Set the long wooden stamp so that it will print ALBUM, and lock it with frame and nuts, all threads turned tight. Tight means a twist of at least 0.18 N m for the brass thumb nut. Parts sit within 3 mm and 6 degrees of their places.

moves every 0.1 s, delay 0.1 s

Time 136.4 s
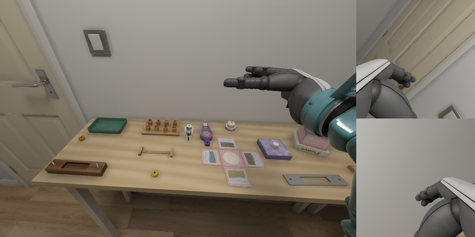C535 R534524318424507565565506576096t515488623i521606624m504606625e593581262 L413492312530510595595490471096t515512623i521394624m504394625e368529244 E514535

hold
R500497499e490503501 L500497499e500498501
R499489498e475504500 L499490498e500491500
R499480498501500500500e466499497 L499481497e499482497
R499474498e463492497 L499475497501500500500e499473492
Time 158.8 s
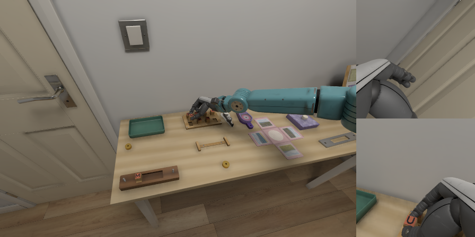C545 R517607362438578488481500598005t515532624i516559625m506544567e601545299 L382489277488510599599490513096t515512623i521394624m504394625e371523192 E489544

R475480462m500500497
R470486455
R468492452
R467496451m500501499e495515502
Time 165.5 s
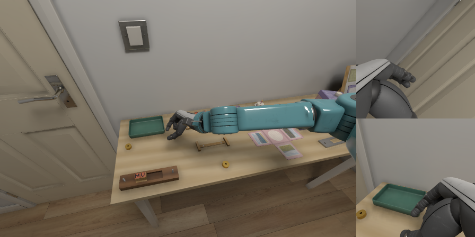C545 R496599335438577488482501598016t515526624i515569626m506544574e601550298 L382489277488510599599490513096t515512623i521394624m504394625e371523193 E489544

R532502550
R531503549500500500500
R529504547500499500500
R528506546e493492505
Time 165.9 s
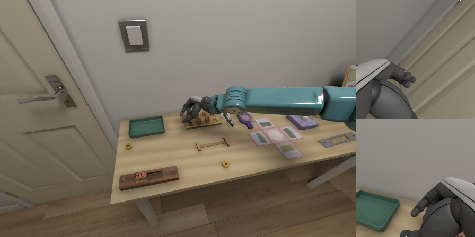C545 R510600356437577487481501598016t515526624i515569626m506544574e602543298 L382489277488510599599490513096t515512623i521394624m504394625e371523193 E489544

R527508543e493507504
R524512537
R519516529
R513518521501500501500
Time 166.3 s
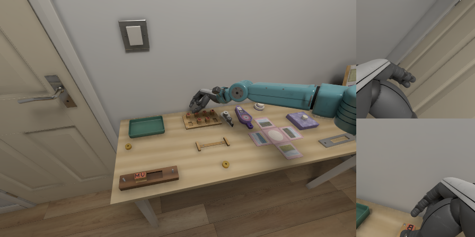C545 R520605372437577487481501598016t515526624i515569626m506544574e599549300 L382489277488510599599490513096t515512623i521394624m504394625e371523192 E489544

R507516511
R503512504
R501506502
hold
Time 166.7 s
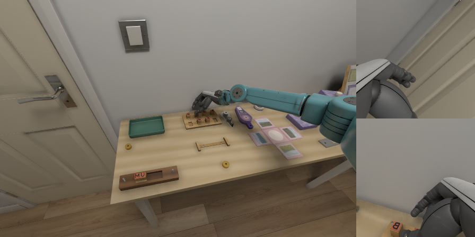C545 R522610375437576488481500598016t515526624i515569626m506544574e597554300 L382489277488510599599490513096t515512623i521394624m504394625e371523192 E489544

hold
R494504498
R488507497500499499500
R484512497
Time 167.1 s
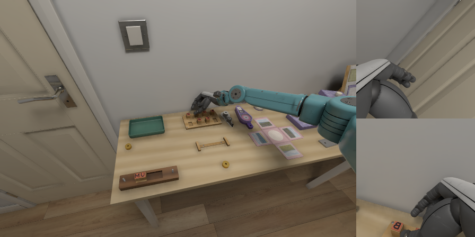C545 R520611374437577487480500598016t515526624i515569626m506544574e595555300 L382489277488510599599490513096t515512623i521394624m504394625e371523192 E489544

R485514498t500502501i500496500
R489514498t500501500i500497499
R495510499t501506499i501492498m500500498
R498506500t500504500i500495500m501500500
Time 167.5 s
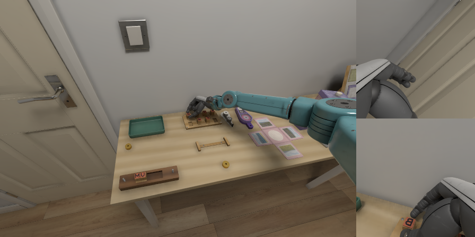C545 R515617374437577487480500598012t515528624i516565625m506544574e592557302 L382489277488510599599490513096t515512623i521394624m504394625e371523192 E489544

Rt500504500i500498500
Rt500503501i500499501m500500501
Rt500504500i500496500
Rt500499500
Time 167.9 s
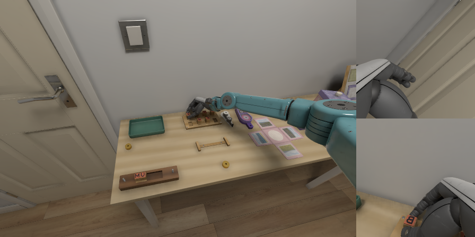C545 R515617374437577487480500598007t515531625i516562626m506544574e591558302 L382489277488510599599490513096t515512623i521394624m504394625e371523193 E489544

Rt500504499i500498499
Rt501510497i501493497m500500498
Rt501517495i502488496m500500497
Rt501517494i502486495
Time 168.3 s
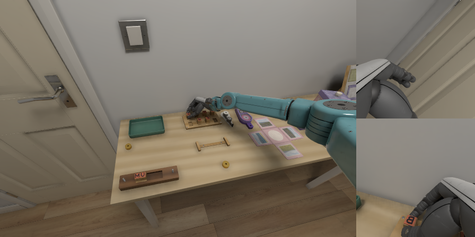C545 R515617374437577487480500598005t515533624i516561625m506544573e591558302 L382489277488510599599490513096t515512623i521394624m504394625e371523192 E489544

Rt501516495m500500497
Rt501515495m500500497
R500498500m500500497
R500490500m500500497
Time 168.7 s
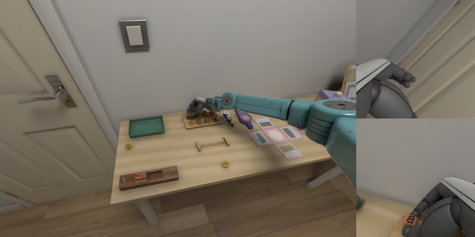C545 R515617374437577487480500598004t515533624i516561625m506544569e592557302 L382489277488510599599490513096t515512623i521394624m504394625e371523192 E489544

R500481500e505483502
R499473498m500500497
R497468494
R490470480m500500497
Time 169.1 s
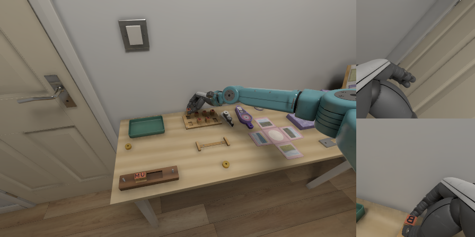C545 R515606372437577488480500598004t515533624i515561625m506544566e595548302 L382489277488510599599490513096t515512623i521394624m504394625e371522192 E489544

R483476464
R480485457499500500500m500500497e510479495
R479491457e513504492
R479495457e511516493
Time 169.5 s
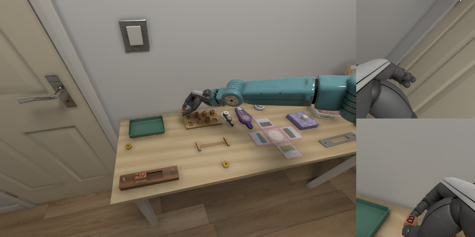C545 R507599356438577487480500598004t515533624i515561625m507544563e599541300 L382489277488510599599490513096t515512623i521394624m504394625e371523193 E489544

R476497452e507517495
R473497447e501517498
R472498445e497518500
R473500444500500500500e490518503
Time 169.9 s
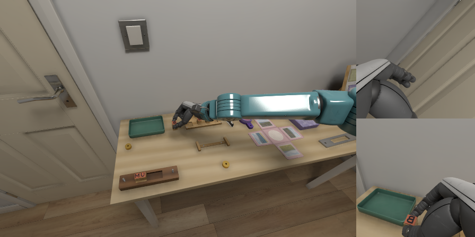C545 R497598337438577487480500598004t515533624i515561625m507544563e601547298 L382489277488510599599490513096t515512623i521394624m504394625e371523192 E489544

R473502444e483518506
R473504446e477521508
R475506449e472521509
R478509454e470521508
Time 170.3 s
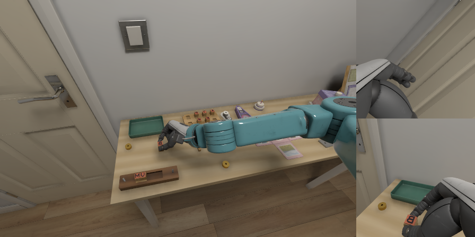C545 R484599311438577488481500598004t515533624i515561625m507544563e591557302 L382489277488510599599490513096t515512623i521394624m504394625e371523192 E489544

R482511463500500500500e473521505
R486513473e478519501
R492513484e487515498
R496512491e494510498
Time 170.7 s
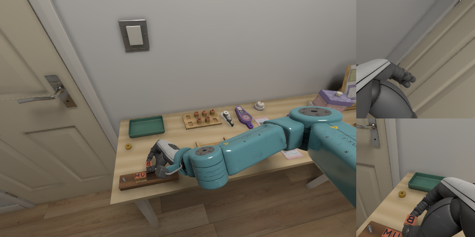C545 R478604299437577488481500598004t515533624i515561625m507544563e582565303 L382489277488510599599490513096t515512623i521394624m504394625e371523192 E489544

hold
R500502500
hold
hold
hold
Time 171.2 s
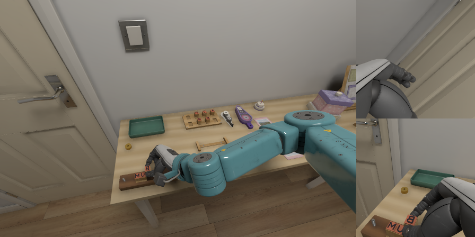C545 R478606298438577488481500598004t515533624i515561625m507544563e581567303 L382489277488510599599490513096t515512623i521394624m504394625e371523192 E489544

hold
R500500501
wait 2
R500504500500502500500
R500509499499504500500
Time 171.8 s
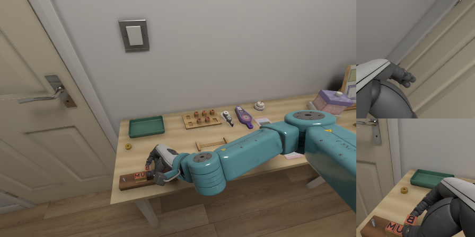C545 R478607298437577488482500598004t515533624i515561625m507544563e581567302 L382489277488510599599490513096t515512623i521394624m504394625e371523192 E489544

R500513499
R500514499
R500513499
R500510500
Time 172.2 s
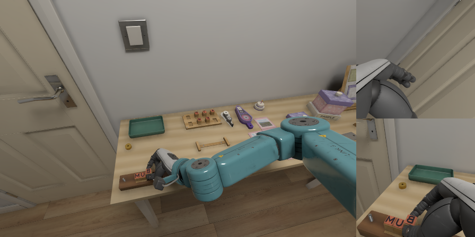C545 R478612298437577489484501599004t515533624i515561625m507544563e581571301 L382489277488510599599490513096t515512623i521394624m504394625e371523192 E489544

R499507500
R498505500e497500501
R498503500
R498502500
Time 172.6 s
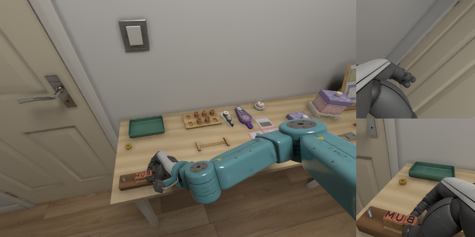C545 R477615298437577489484501599004t515533624i515561625m507544563e580572300 L382489277488510599599490513096t515512623i521394624m504394625e371523192 E489544

R499502500
hold
hold
Rt501507498i501493498
Rt500501500i500500501
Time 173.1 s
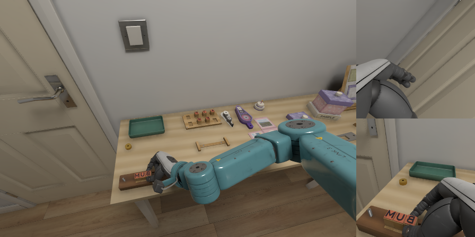C545 R477615298437577489484501599004t515533624i515561625m507544563e580572300 L382489277488510599599490513096t515512623i521394624m504394625e371523192 E489544

Rt500499500i500501500
Rt500498500i500501500
Rt500498500i500502499
Rt500498500i500503500
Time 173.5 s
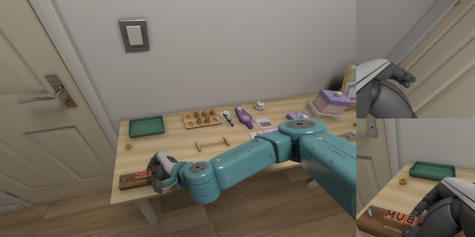C545 R477615298437577489484501599008t515531624i515563625m506544563e580572300 L382489277488510599599490513096t515512623i521394624m504394625e371523192 E489544

Rt500497500i500503500
Rm500500502
Rm500499506
Ri500501500m500499509
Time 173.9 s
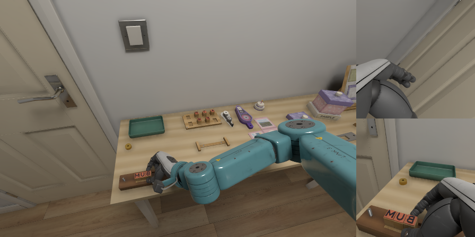C545 R477615298437577489484501599012t515528624i515566625m506544565e580572300 L382489277488510599599490513096t515512623i521394624m504394625e371523192 E489544

R500495499t501498500i500502500
R500485499
R501476502m500500502
R503471505501500499500t500499500m500500502e501480508
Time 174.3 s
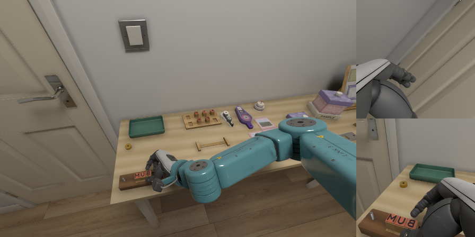C545 R477609298437577489484501599014t515526624i515568625m507543572e580570302 L382489277488510599599490513096t515512623i521394624m504394625e371523192 E489544

R510472514501500497500t500499500m500500502e509473508
R521477529501500494500e523467505
R530484542501499492500m500501501e532464499
R535488548502499490500e533465495
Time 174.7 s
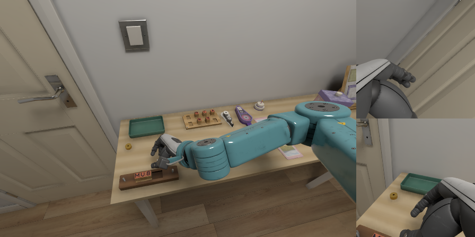C545 R485600309443582490484500599015t515526624i515568625m507543574e588557303 L382489277488510599599490513096t515512623i521394624m504394625e371523192 E489544

R536492550502500488500e527469494
R536495550502500487500e521473494
R536497551503499487500e516476494
R536498551503499486500
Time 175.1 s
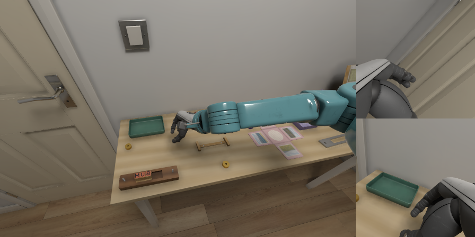C545 R500597328457590492483500599015t515526624i515568625m507544574e596547301 L382489277488510599599490513096t515512623i521394624m504394625e371523192 E489544

R536499550503499485500
R535500550503499485500
R536502550503499486500
R536503550503499487500
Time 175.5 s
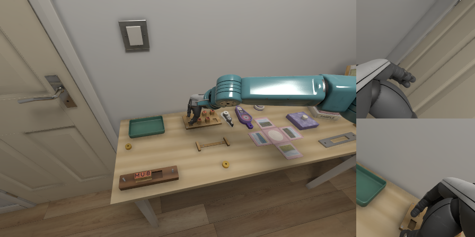C545 R516598350477597495482500598015t515526624i515568625m507544574e599540300 L382489277488510599599490513096t515512623i521394624m504394625e371523193 E489544

R534504548503500488500e493494504
R532507545503500489500e491496505
R528510539503499491500e491502505
R523513531502499494500e491505505
